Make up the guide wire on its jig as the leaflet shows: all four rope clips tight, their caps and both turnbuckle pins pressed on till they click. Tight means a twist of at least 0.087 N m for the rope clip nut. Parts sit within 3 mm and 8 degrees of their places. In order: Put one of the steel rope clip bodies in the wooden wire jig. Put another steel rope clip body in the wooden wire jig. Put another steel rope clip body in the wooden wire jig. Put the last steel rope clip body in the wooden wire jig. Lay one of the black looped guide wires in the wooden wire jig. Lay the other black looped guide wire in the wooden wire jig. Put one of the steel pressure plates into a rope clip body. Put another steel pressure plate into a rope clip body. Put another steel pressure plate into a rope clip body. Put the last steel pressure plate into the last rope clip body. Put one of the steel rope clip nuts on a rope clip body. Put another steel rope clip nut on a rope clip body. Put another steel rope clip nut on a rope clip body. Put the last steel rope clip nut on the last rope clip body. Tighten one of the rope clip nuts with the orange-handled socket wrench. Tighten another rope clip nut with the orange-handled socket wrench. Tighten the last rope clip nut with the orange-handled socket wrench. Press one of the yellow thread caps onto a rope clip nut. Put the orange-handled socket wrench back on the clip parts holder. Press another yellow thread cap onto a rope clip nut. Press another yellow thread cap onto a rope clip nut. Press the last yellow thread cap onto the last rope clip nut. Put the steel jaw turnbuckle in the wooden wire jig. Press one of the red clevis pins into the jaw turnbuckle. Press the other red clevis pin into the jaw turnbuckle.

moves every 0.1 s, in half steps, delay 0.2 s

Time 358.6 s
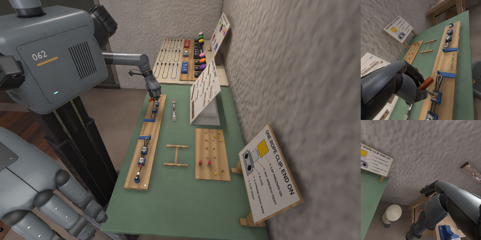C543 R458566273500600500588500452096t517487622i529606623m506607625r482607621e382589272 L460666476500600500437500578013t517467624i525437624m506440625r487460566e371591465

L500504500500544500500t501491497i500502499m500503498r500500499
L500506500500568500500t502483494i500506498m500505497r500500497e544524535
L500504500500592500500t502480493i499510497m500508497e562542530
L501502498500604500500r500500497
L503502499500608500500t501482494r500500497
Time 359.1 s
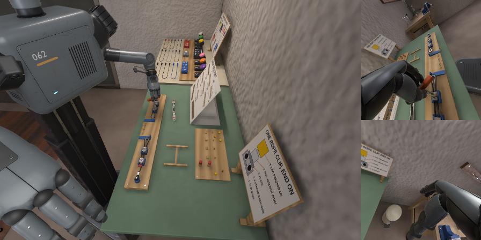C543 R458566274500600500588500452096t517487622i529606623m506607625r482607621e382589272 L460667476501600500483500599010t517465623i525437624m506442624r487460565e381594475

L502502501502608501500
L499502502502608501500m500508496r500500497
L499500502500606500500
L500500500500606500500r500499497
L503500499502608501500e575442560
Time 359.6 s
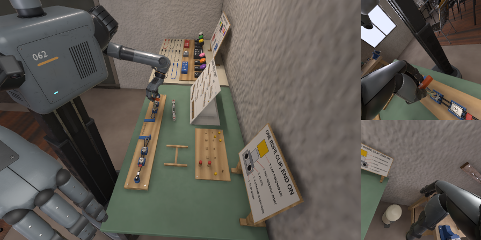C543 R458566274500600500588500452096t517487622i529606623m506607625r482607621e382589272 L460667476501600499574500568009t517465623i525437624m506442624r487460560e399589492

L502500501502606501500
L499500502500606500500r500499498e573432545
L500500500501606498500
L500500500501606498500
L500500500500598500500
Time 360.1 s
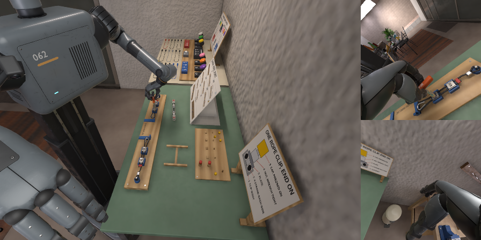C543 R458567274500600500588500452096t517487622i529606623m506607625r482607621e382589272 L460667477500600499596500474009t517465623i525437624m506442624r487458557e419573504

L500500500500562500500
hold
L500500500500502500500
hold
L500500500500496500500t501487496i499507498m500506498r500499500
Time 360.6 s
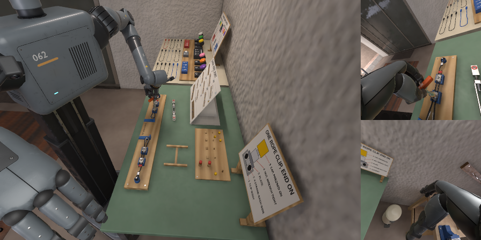C543 R458566274500600500588500452096t517487622i529606623m506607625r482607621e382589272 L460667476500600499566499425009t517465623i525437624m506442624r487458556e427566507

L500500500500486500500t500495498i500502499m500502499r500499500e503500499
L500500500500476500500t500501500i500499500m500499500r500501500e509494501
L502502501500478500500t500501500i500498500r500501500
L502500501500486500500t500501500i500498500m500498500
L500500500500490500500t500502500i500497500m500498500
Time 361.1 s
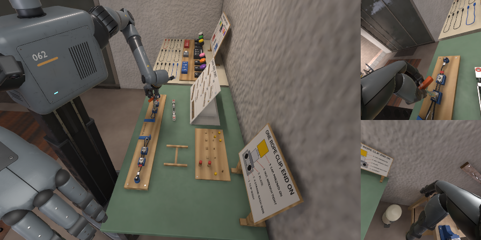C543 R458566273500600500588500452096t517487622i529606623m506607625r482607621e382589272 L460667476500600500575500434012t516467623i525436624m506440624r487458556e428565507

L497494501500490500500t500507500i501494500m500493500r500500502
L500472500500486500500t500509500i501494500m500492500r500501505
L500452500500476500500i500497500r500501507
L498464499500446500500r500502506
L496488499500416500500r500501505
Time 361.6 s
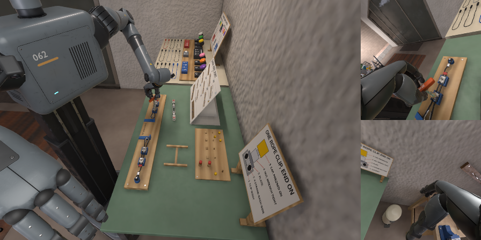C543 R458566274500600500588500452096t517487622i529606623m506607625r482607621e382589272 L460664477500600500581500442024t516473623i526431624m506434624r487459558e426565507

L498500499498402499500r500500503
L500502500497400501500
L500500500499400502500r500500501e439546473
L499500497499400502500r500500501e430550465
L499500497500402500500
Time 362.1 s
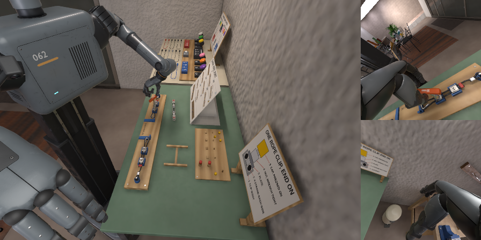C543 R458566274500600500588500452096t517487622i529606623m506607625r482607621e382589272 L460660476501600499598500521030t516476623i526430624m506431624r487460566e409574502

L498500499500400500500
L500500500500400500500e425534447
L500502500500402500500e420556419
L498502499500400500500e423574390
L498502499500400500500e430568378
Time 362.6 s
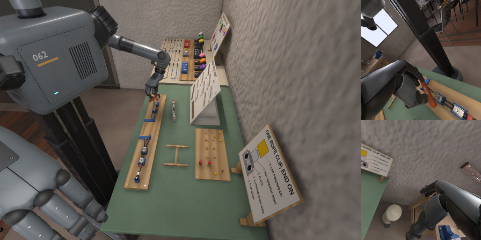C543 R458566274500600500588500452096t517487622i529606623m506607625r482607621e382589272 L460660476500600500541500591030t516476623i526430624m506431624r487460567e389586488

L499500497500402500500
L499500497500402500500
L500502500500400500500e445496407
L499506502500406500500e445468439
L499524502500438500500e462464477
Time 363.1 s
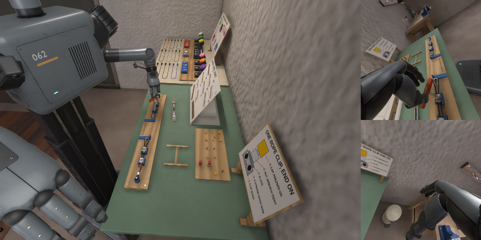C543 R458567273500600500588500452096t517487622i529606623m506607625r482607621e382589272 L460660476500600500459500591030t516476623i526430624m506431624r487460567e375595465

L500540500501470498500e486478503
L502534501501490498500e497492508
hold
hold
hold
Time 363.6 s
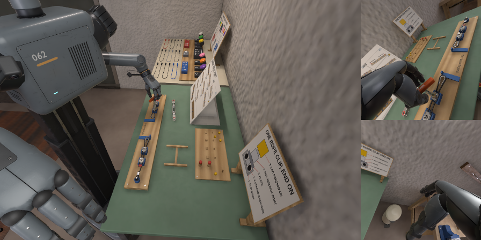C543 R458566274500600500588500452096t517487622i529606623m506607625r482607621e382589272 L460666476500600499420501560030t516476623i526430624m506431624r487460567e367590458

hold
hold
L500500500500502500500t501495500i500503500m500505500
hold
L500500500500506500500i500503500
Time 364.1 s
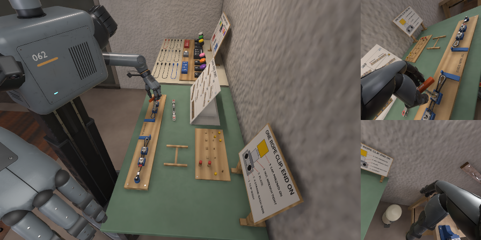C543 R458566273500600500588500452096t517487622i529606623m506607625r482607621e382589272 L460666476501600499420501560030t516476623i526430624m506431624r487460567e367590458

L500500500500510500500t500496500i500503500m500505500
L500500500500518500500i500503500m500505500
L500500500500524500500t500497500i500503500m500505500
L500500500500532500500t500496500i500503500m500505500
L500500500500536500500i500504500m500505500
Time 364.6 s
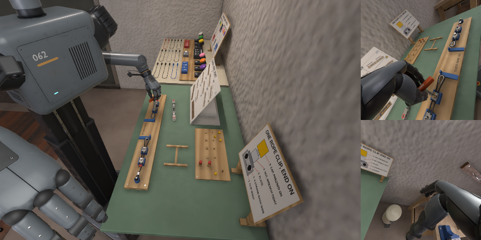C543 R458566273500600500588500452096t517487622i529606623m506607625r482607621e382589272 L460666476501600500426501567017t517470623i525435624m506438624r487460567e368589461

L500502500500538500500t500499500m500505500
L500506500500544500500t500496499i500501500m500501499
L500506500499570502500t501488497i500504499m500503498r500500498e546524539
L500502500499596502500t501481493i499507497m500506496r500500497e566544535
L502502501500608500500t501481493i499509497m500507496
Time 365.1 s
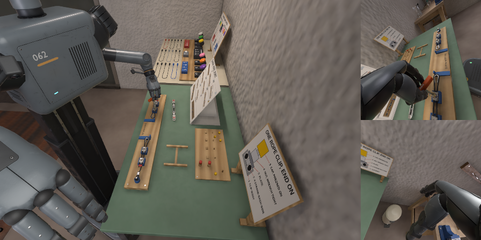C543 R458566273500600500588500452096t517487622i529606623m506607625r482607621e382589272 L460667476501600500459501591012t517468624i525437625m506443624r487460567e376590473

L502502501500610500500t502481494i499510497m500509496r500500497
L500500500502610501500t502482494m500510496r500500497
L499500502502610501500r500500497
L500500500500610500500r500500497
L500500500500610500500
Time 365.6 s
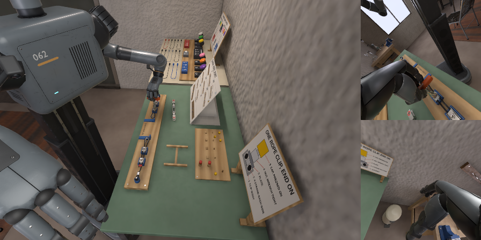C543 R459566274500600500588500452096t517487622i529606623m506607625r482607621e382589272 L460667476501600499545500589009t517466623i525437624m506443624r487460562e392591486

L502500501502610501500r500499497
L502500501503610499500e576440552
L502500501501610498500e580426549
L499500502500610500500r500499499
L502500501500610500500
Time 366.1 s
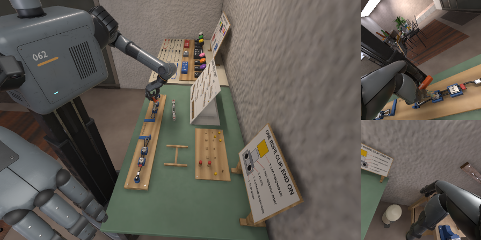C543 R458566274500600500588500452096t517487622i529606623m506607625r482607621e382589272 L460667476501600500600499496009t517466623i525438624m506443624r487459558e415576503

L502500501500602500500
L500500500500562500500
L498500499500522500500
L500500500
hold
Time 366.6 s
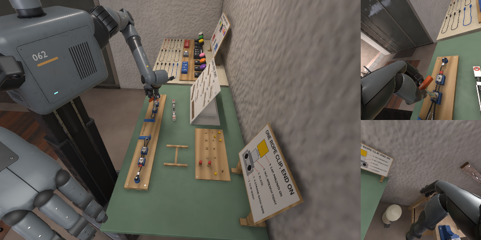C543 R458567273500600500588500452096t517487622i529606623m506607625r482607621e382589272 L460667476500600499567500425009t517466623i525438624m506443624r487458557e427565507

L500500500501496498500t502486496i499507498m500507497r500499499
L500500500501486498500t501495499i500502499m500502499r500499500e500500500
L500500500498476499500t500501500i500499500m500499500r500501500e506492502
L500500500500478500500t500501500i500498500m500499500r500501501
L500500500500484500500t500501500i500498500m500498500
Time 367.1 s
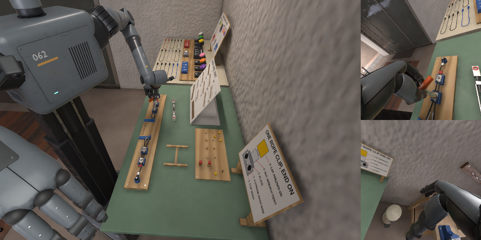C543 R458566273500600500588500452096t517487622i529606623m506607625r482607621e382589272 L460667476501600500571499430011t517467624i525437624m506443625r486457557e427565507

L500500500500490500500t500502500i500497500m500498500
L499494502500490500500t500505500i501494500m500493500r500500501
L500470500500486500500t500508500i501494500m500490500r500501505
L498452499499476502500t500506500i500497500r500502506
L498466499499444502500r500501506
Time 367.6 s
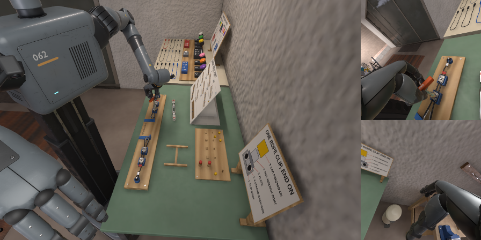C543 R458566274500600500588500452096t517487622i529606623m506607625r482607621e382589272 L459666477501600500580499440020t517471624i525432624m506437625r487458558e426564507

L498488499500412500500r500500504
L500498500500398500500r500500503
L500500500497396501500
L500502500497396501500e428554468
L498502499499396502500
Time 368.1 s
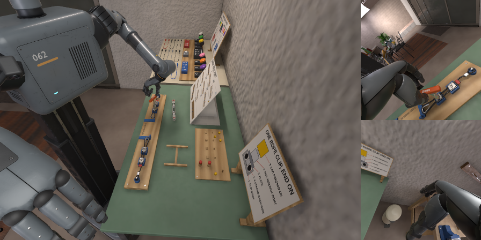C543 R458566274500600500588500452096t517487622i529606623m506607625r482607621e382589272 L460659476501600500600499504029t516476624i526430624m506430625r487460566e412571504

L497500498500396500500
L498500499500398500500
L500500500500398500500e421546435
L502500501500398500500e415570404
L501502498500396500500e422578380
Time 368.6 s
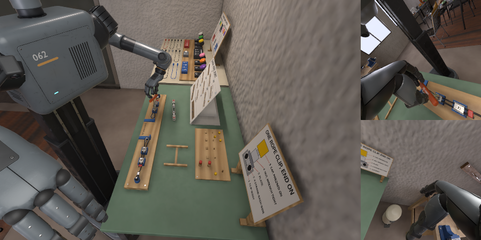C543 R458566274500600500588500452096t517487622i529606623m506607625r482607621e382589272 L460659476501600500552500585029t516476624i526430624m506430625r487460566e391583492

L498502496499396502500e433560377
L498502496499396502500
L498502499500396500500
L499502502502396501500e439472422
L501504503502404501500e443450449
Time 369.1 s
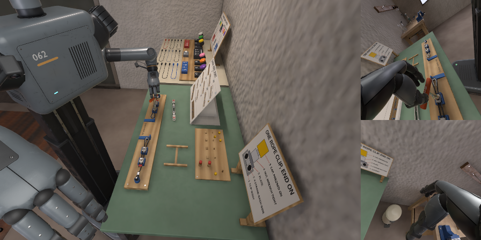C543 R458566273500600500588500452096t517487622i529606623m506607625r482607621e382589272 L460660476500600499458501591029t516476624i526430624m506430625r487460566e373595461

L502522501501436498500e465464474
L501540498499472497500e488486497
L500534500501492498500e498496506
L502514501
hold
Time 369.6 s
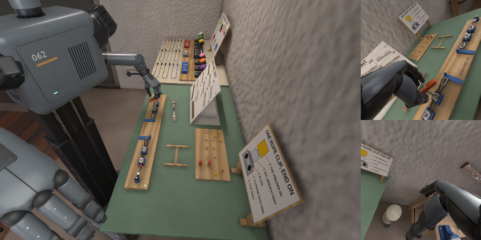C543 R458567273500600500588500452096t517487622i529606623m506607625r482607621e382589272 L460665476500600499414501551029t516476624i526430624m506430625r487460566e365588455

hold
L498498499500502500500t500497500i500502500m500503500
Lt500495500i500504500m500505500
L502500501500506500500t500495500m500505500
L502500501500510500500t500495500i500504500m500506500
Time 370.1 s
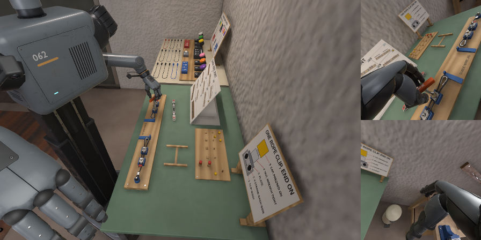C543 R458566273500600500588500452096t517487622i529606623m506607625r482607621e382589272 L460666476501600499414501551027t517475624i525431624m506432625r487460566e366588456

L500500500500518500500t500496500i500504500m500506500
L500500500500524500500t500496500i500504500m500506500
L500500500500532500500t500496500i500504500m500506500
L500500500500538500500t500495500i500504500m500506500
L500502500500540500500t500499499i500501500m500501499
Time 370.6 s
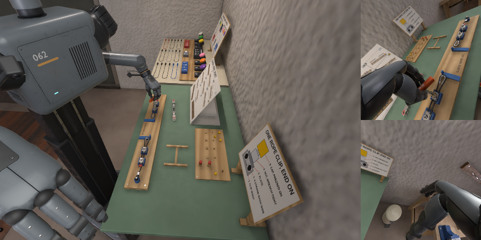C543 R458566274500600500588500452096t517487622i529606623m506607625r482607621e382589272 L460666476501600500423501564013t517468624i525437625m506441625r487460566e368587463

L500504500500542500500t501491497i500503499m500503498r500500499
L500504500500564500500t502484494i499507497m500506496r500500497e542514545
L500502500500586500500t502480493i499510497m500508496e559548528
L500500500500596500500r500500497e566556520
L500500500500600500500m500508496r500500497
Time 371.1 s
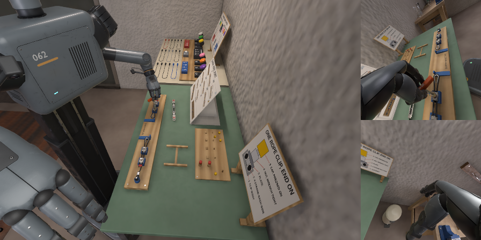C543 R458566273500600500588500452096t517487622i529606623m506607625r482607621e382589272 L460666476501600500463501593010t517466623i525438624m506443624r487460564e377591473

L500500500502602501500
L500500500502602501500i499509497r500500497
L500500500502600501500
L499500502502600501500r500499497
L500500500502600501500
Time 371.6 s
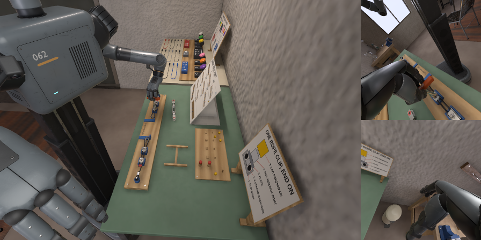C543 R458566274500600500588500452096t517487622i529606623m506607625r482607621e382589272 L460666476501600499553500585009t517466623i525439625m506443624r487460560e394591488

L500500500500600500500
L502498501500600500500r500499499e568442553
L500498500502600501500
L499500502502598501500e575430543
L502500501501598498500r500499499e577426535
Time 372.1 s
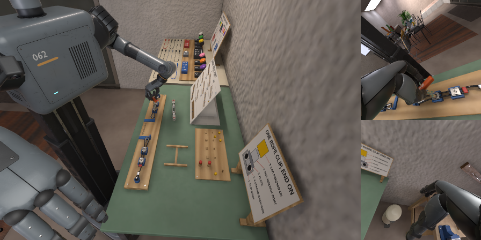C543 R458566273500600500588500452096t517487622i529606623m506607625r482607621e382589272 L460666476501600500600499507009t517466623i525439625m506443624r487458558e412579501

L502500501500598500500
L500498500500592500500e562438515
L500498500500558500500
hold
L500500500498502499500
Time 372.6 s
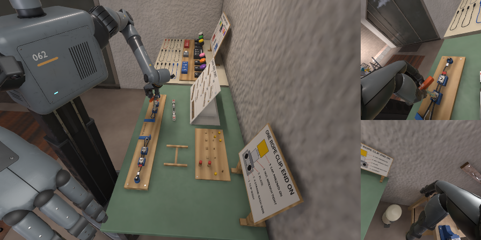C543 R458567273500600500588500452096t517487622i529606623m506607625r482607621e382589272 L460666477500600500573500432009t517466623i525439625m506443624r486457557e427565507

hold
hold
L500500500500486500500t501486496i499507498m500506498
L500500500500474500500t500495499i500502499m500502499
L500500500500478500500t500501500i500499500m500499500
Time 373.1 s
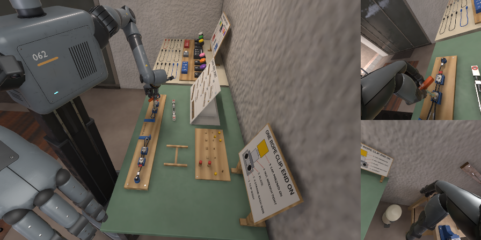C543 R458566274500600500588500452096t517487622i529606623m506607625r482607621e382589272 L459666477501600499567499425009t517466623i525439625m506443624r486457557e429563507

L500500500500486500500t501501500i500498500
L500498500500490500500t501502500i500498500m500499500
L500494500500490500500t500502500i500497500m500498500
L500474500500486500500t500505500i501495500m500493500r500501502
L500456500500476500500t500507500i501494500m500490500r500501505
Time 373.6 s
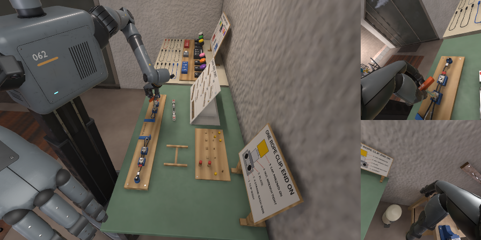C543 R458566274500600500588500452096t517487622i529606623m506607625r482607621e382589272 L459666477501600499579499438014t517469623i525436625m506441625r486457557e426565507

L497466501500444500500m500492500r500502506
L497488498500414500500i500498500r500502506
L498500499499402502500r500501505
L500502500499400502500
L500502500499398502500r500500502
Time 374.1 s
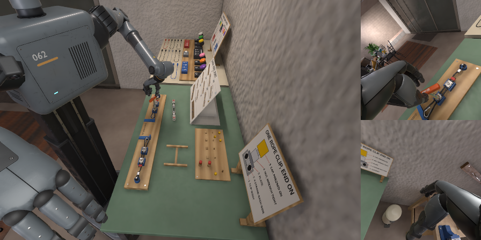C543 R458567273500600500588500452096t517487622i529606623m506607625r482607621e382589272 L459659476501600500599499483029t517476623i526430625m506431625r487460564e415569505

L498500499497398501500
L498500499498398499500r500500501
L498500499500400500500e424536456
L500500500500400500500e416558431
L501500498500398500500e414578403
